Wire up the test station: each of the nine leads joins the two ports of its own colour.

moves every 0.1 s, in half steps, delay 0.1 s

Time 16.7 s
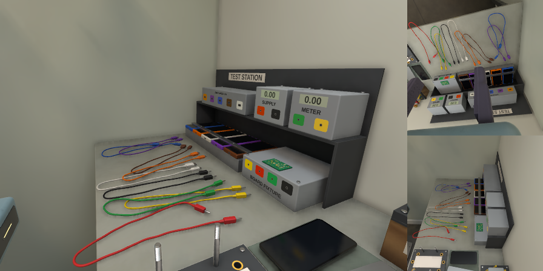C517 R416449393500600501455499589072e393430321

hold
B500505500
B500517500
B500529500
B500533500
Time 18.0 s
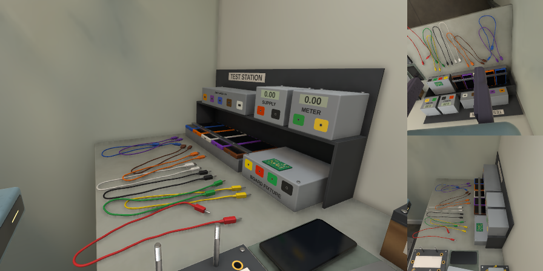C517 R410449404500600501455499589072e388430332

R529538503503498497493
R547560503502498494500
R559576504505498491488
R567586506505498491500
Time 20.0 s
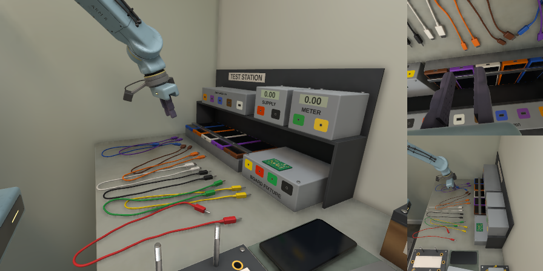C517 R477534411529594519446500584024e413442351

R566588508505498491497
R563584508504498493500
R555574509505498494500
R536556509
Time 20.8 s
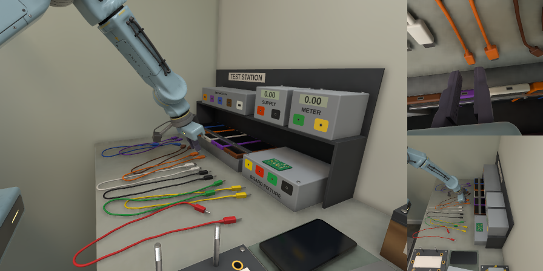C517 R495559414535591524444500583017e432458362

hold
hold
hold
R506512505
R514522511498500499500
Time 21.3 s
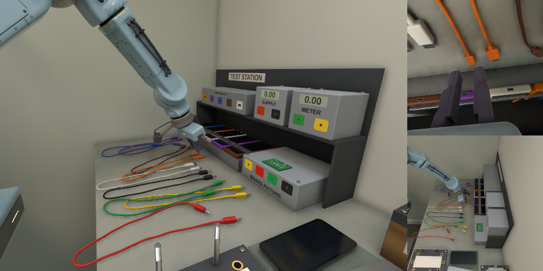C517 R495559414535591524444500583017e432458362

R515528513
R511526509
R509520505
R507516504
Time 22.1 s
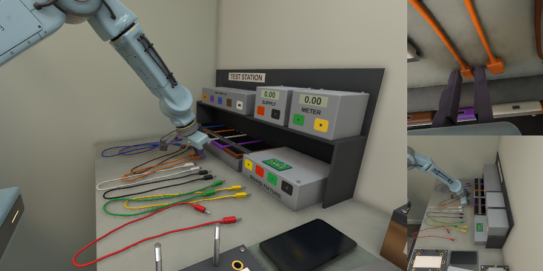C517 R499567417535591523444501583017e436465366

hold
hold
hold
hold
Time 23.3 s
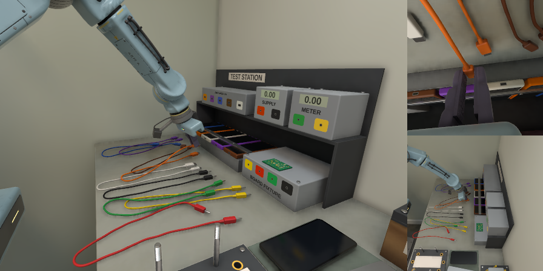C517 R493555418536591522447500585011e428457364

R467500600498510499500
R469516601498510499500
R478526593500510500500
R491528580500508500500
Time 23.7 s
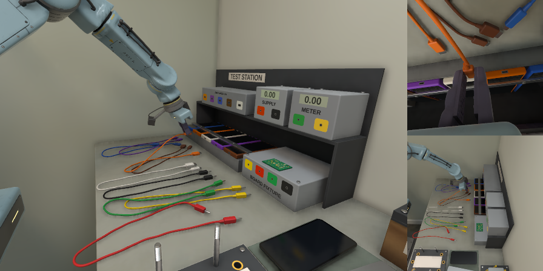C517 R486553437538591519453501588011e419463377

R506520552
R515508526
R516500508
R509500505
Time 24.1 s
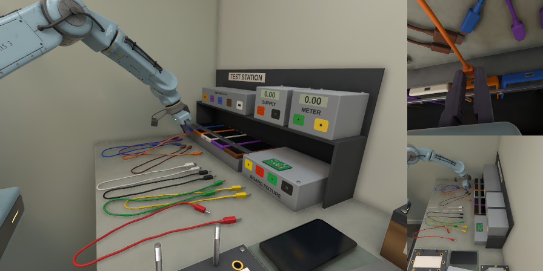C517 R486557450538591518456501590011e419473386

hold
hold
hold
hold
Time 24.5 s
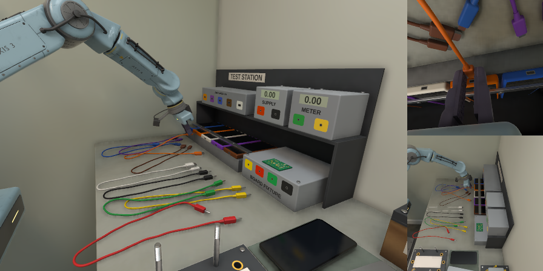C517 R487557450538591518456501590011e420474386

R503498500
R504496498
R505496497502500501500
R505498497
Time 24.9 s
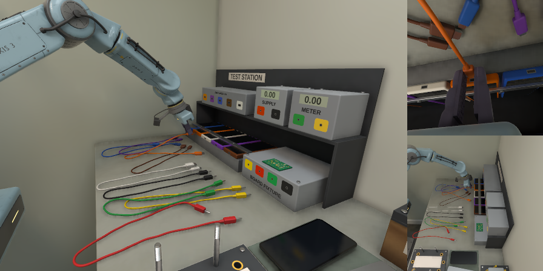C517 R487556450538591518456501590011e420474386

R507498501
R507500504
R509500505
R509500505
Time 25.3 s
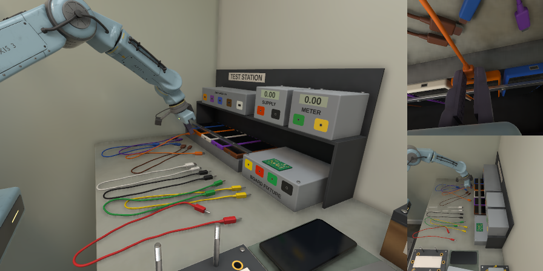C517 R489556450538591518456500590011e422474385

R511500506
R513500506
R513500506501500498500
R515500507
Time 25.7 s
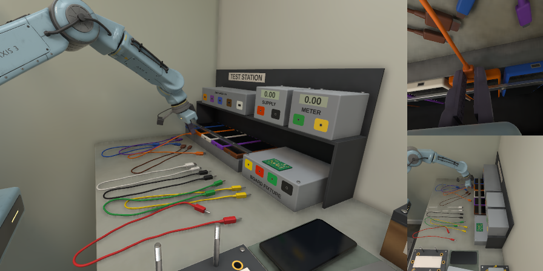C517 R490556451537591518456500590011e423476386

hold
R516500508
hold
hold
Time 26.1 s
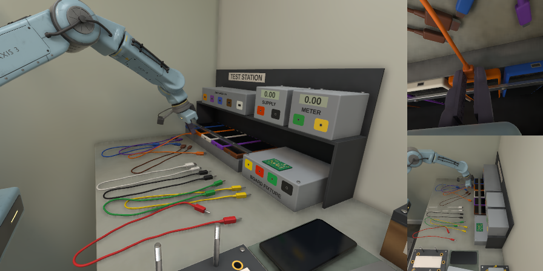C517 R490556451536592517457500590011e424477386

R507500504
R501500498
R498500499
hold
hold
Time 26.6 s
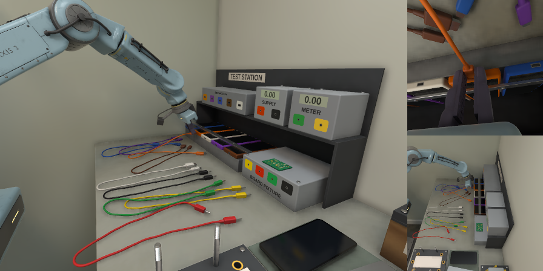C517 R490556451538591519456500590011e423476386

R500500497500500500510
R500500497500500500508
hold
hold
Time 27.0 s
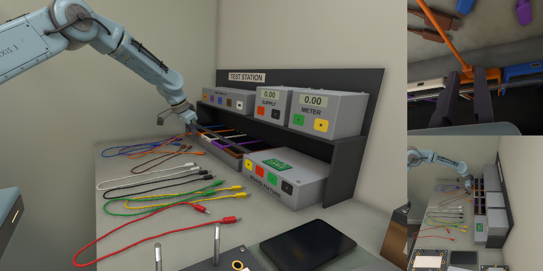C517 R490556451538591519456500590019e423475385

R500500500
R497498503
R493490502
R487474497
R488468480500508497500
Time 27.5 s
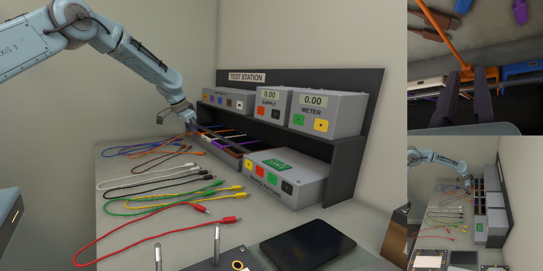C517 R490555451538591519456500590019e422475385

R494474454502520494500
R502490437502528494500
R509502430502532491500
R512510429502534491500
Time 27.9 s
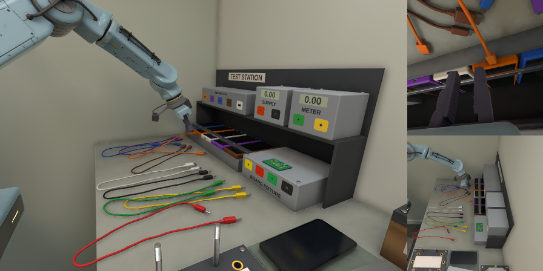C517 R489550441544589514471500596019e416468383

R513516431502534491500
R517520442501530493500
R517528457498526493500
R516530474499520494500
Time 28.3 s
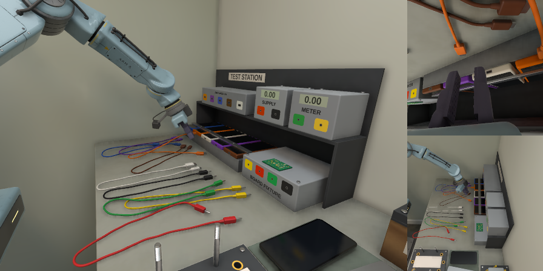C517 R492554427551586504494500600019e411467385

R512524492500510497500
R508516499498504499500
R506510502
R502506501500502500500
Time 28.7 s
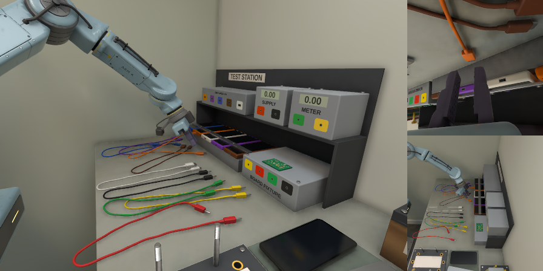C517 R494559425553585499501501600019e410471388

hold
hold
hold
R507512501501498498503
R512524502
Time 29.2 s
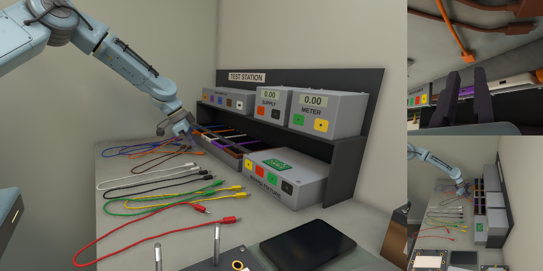C517 R494559425553585499502500600019e410472389

R514528501500498500500
R514524501
R513520500
R508516499
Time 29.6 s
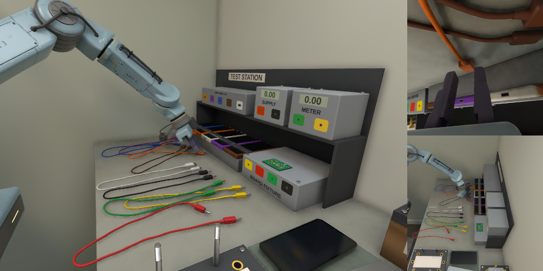C517 R497565426553585500500500600022e413476390

R506508499
hold
hold
R498500499500500500477
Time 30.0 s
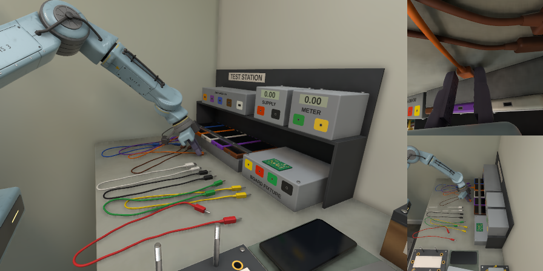C517 R499567426553585500500500600022e415477391

hold
hold
hold
hold
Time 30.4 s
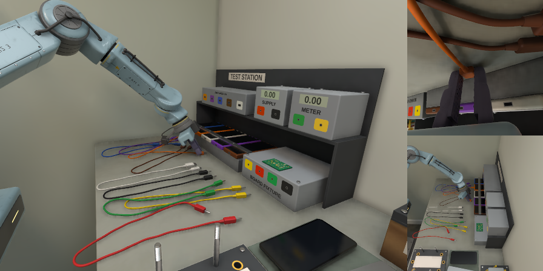C517 R499567426553585500500500600016e415477391

hold
hold
hold
R500496500
R500484500e500484500
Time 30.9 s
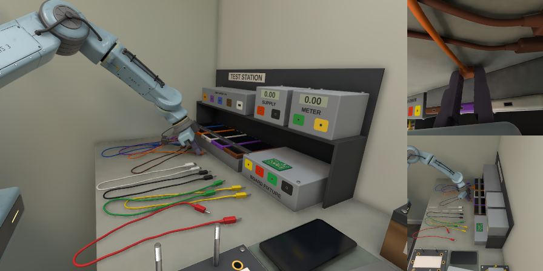C517 R499567426553585500500500600015e415477391

R500468500e500466500
R500454500e500454500
R500448500e500450497
R500448500e500452497
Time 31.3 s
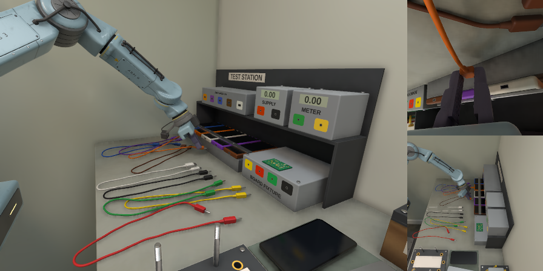C517 R499562426553585500500500600015e415471390

R500452500e498454499
R500458500e500458500
R502460501e500458500
R500468500e502464504
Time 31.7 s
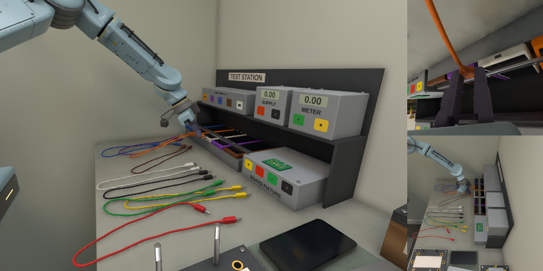C517 R499550426553585500500500600015e414461390

R500484500e502480504
hold
hold
hold
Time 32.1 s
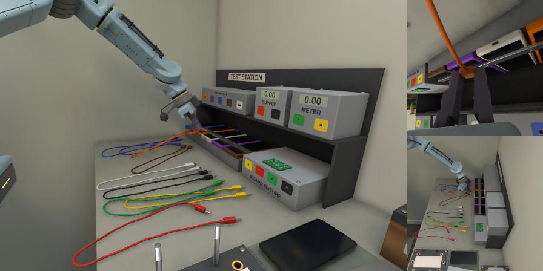C517 R499546426553585500500500600015e415456391

hold
R495490519500494500500
R491480542500486500500
R487468567500480500500
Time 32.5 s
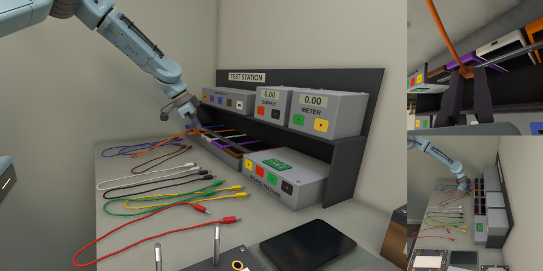C517 R498545427553585501499500600015e415456390

R483460584498474499500
R479454594498470499500
R480452597500470500500
R482452597500470500500
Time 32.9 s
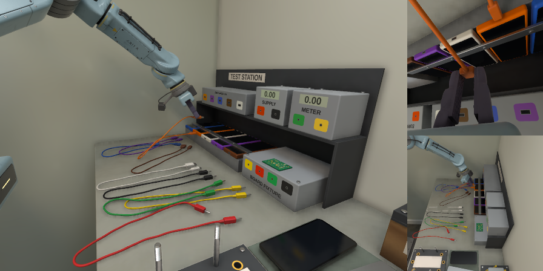C517 R494537444553584510481501598015e414456391

R481454598500470500500
R487460588501474498500
R499466577501478498500
R511482553
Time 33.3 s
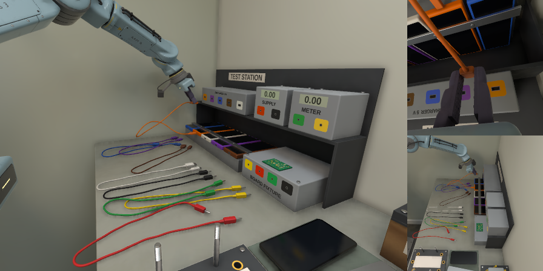C517 R491527464550584520460501592015e417461392

R518494525500496500500
R516498508
R509498505
hold
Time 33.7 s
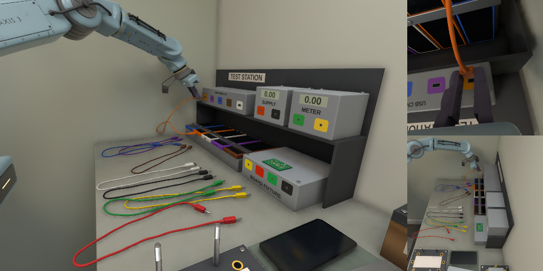C517 R494524471549584523455502589015e422468394

hold
hold
hold
hold
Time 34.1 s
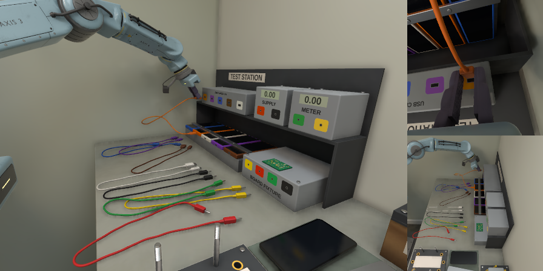C517 R494524472549584523455502589015e422469394

hold
hold
hold
hold
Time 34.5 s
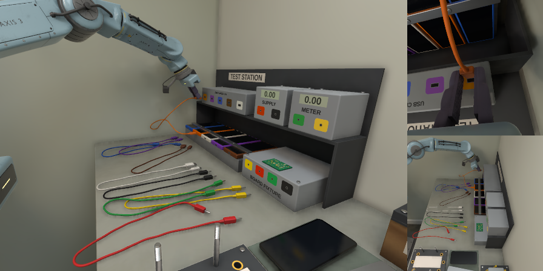C517 R494524472549584523455502589015e422469394

hold
hold
hold
hold
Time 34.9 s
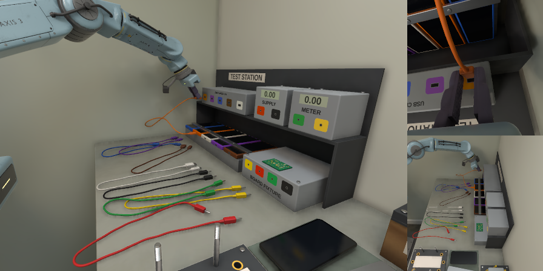C517 R494524472549584523455502589015e422469394

R501498498
R504498498
R507496498
R507496498
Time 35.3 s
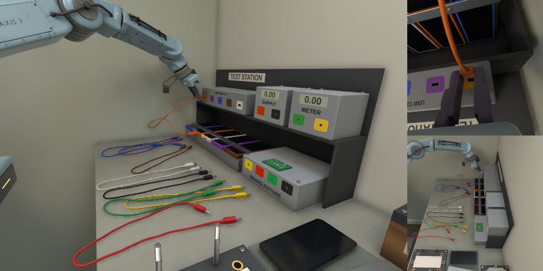C517 R494524471549584523455502589015e422469394

R506496499
R506498502
R509500505
R509500505
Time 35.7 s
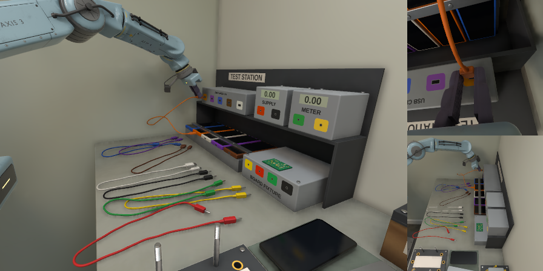C517 R496523471549584523455502589015e423470394

R509502505
R509500505
R512500505
R513500506
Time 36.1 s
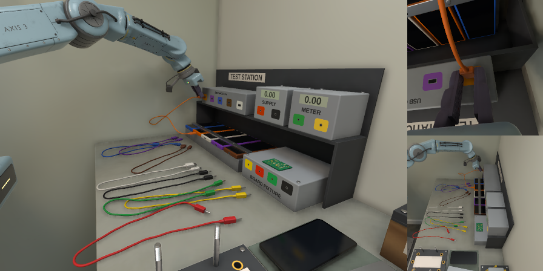C517 R497523472549584523455502589015e425473395

R513500506
R513500506
R515502507
hold
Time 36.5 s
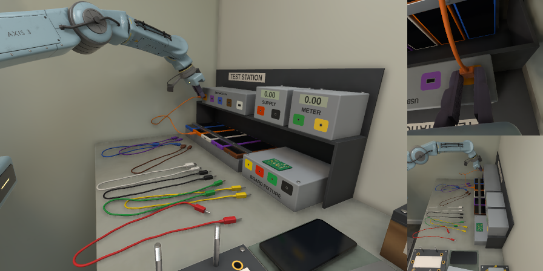C517 R498523473548585522456502590015e427477395

hold
R507502504
R501502498
R498502499
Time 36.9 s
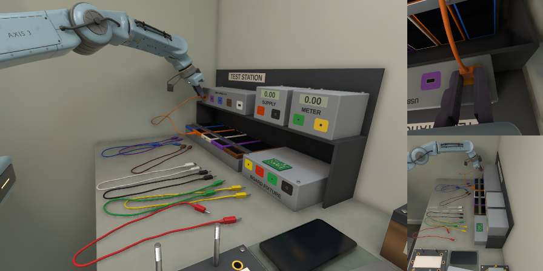C517 R498523473548585522456502590015e427476395

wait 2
R500500497
hold
R500500497500500500510
R498500499500500500508
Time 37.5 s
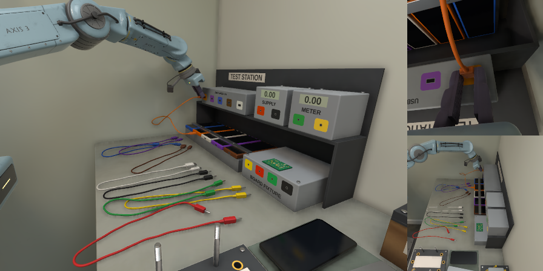C517 R498523473549584523455502589015e426474394

hold
hold
hold
hold
R497498503
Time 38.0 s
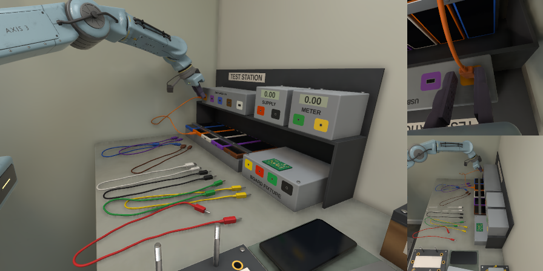C517 R498523473549584523455501589023e426473394

R488486498
R480470489
R481472466
R487494443499500502500
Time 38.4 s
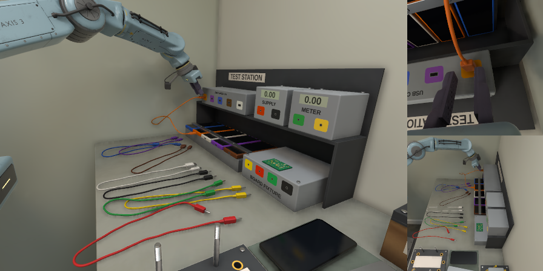C517 R496520472549584523455502589023e424469394

R494508428
R499518413499500504500
R502528400499500504497
R504534394499502504500
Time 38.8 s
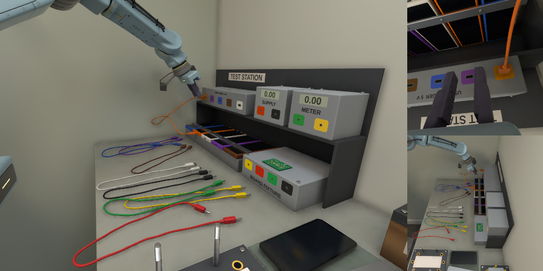C517 R494522454548585523455501589023e420453386

R504534394497500503500
R505534393496500505500
R505534393
R505534393499500504500
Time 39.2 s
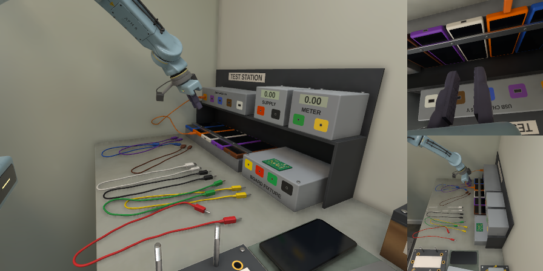C517 R496529431546586522455501589020e421442376

R504534392499500504500
R505534393499500504497
R504534394499500504500
R505534393498500506500
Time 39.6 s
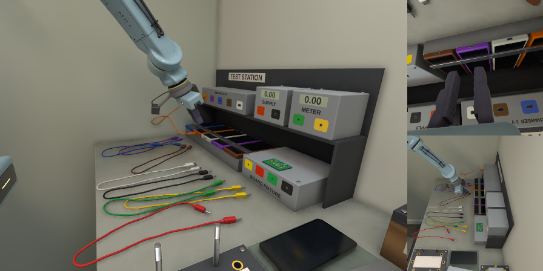C517 R497537408543588521455500589017e426436365

R506534396
R505534393497500503500
R504532394499500504500
R505534393499500504500
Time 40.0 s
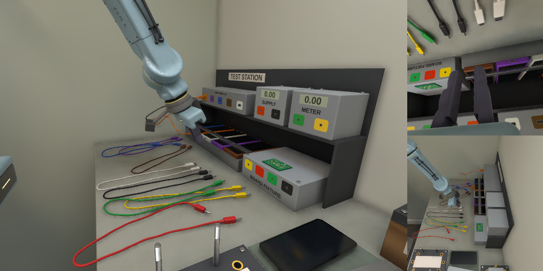C517 R498543388541589520455500589017e434433353

R507536394499500504497
R506540404
R512544416499500504500
R514542449
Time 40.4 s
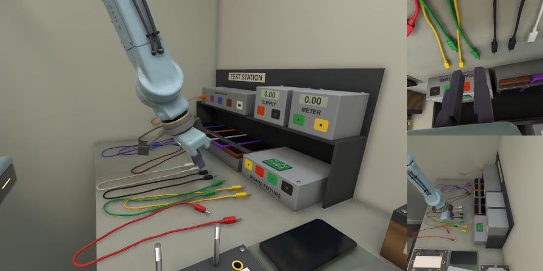C517 R500552363539590520455500589014e444434339

R512536482
R507520504
R505512504
hold
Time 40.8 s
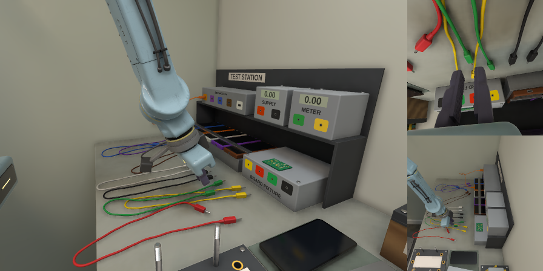C517 R502559360537591519455500589014e451439336

hold
hold
R506512502
R513524503498498499500
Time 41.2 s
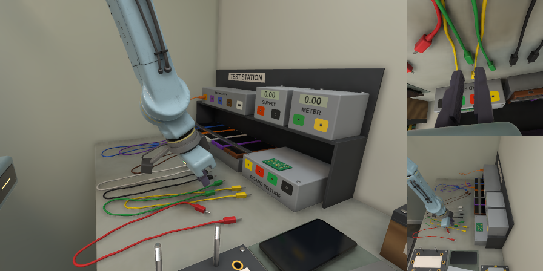C517 R502559359537591519455500589014e451439336

R515528504
R510524503
R507520504
R507516504
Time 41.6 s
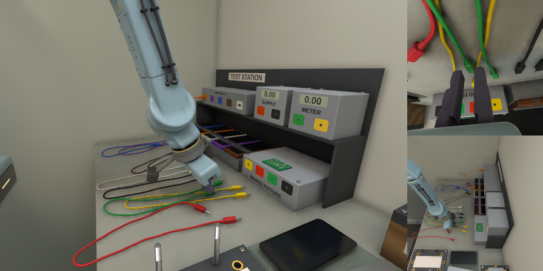C517 R505565360538591519454500589014e455444338

R503508503
hold
hold
R500500500500500500485
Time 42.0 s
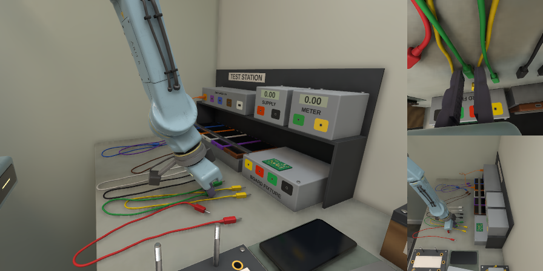C517 R505567361538591519454500589014e456446339

hold
hold
hold
hold
